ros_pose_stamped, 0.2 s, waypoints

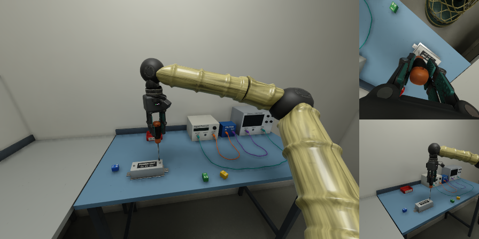R 635 -11 233, 0 0 -100, -31 95 0, 31. Base. Camera 141 -17 482, 91 -17 -39, -18 -98 0
pose: {position: {x: 0.6351, y: -0.0112, z: 0.2334}, orientation: {x: 0.159, y: -0.987, z: -0.001, w: 0.000}}
gripper: {position: 0.0309}
base: {forward: 0.0000, left: 0.0000, turn_left: 0.000}

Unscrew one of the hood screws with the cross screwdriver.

pose: {position: {x: 0.6343, y: -0.0110, z: 0.2407}, orientation: {x: -0.274, y: -0.962, z: 0.000, w: -0.001}}
gripper: {position: 0.0217}
base: {forward: 0.0005, left: 0.0000, turn_left: 0.000}
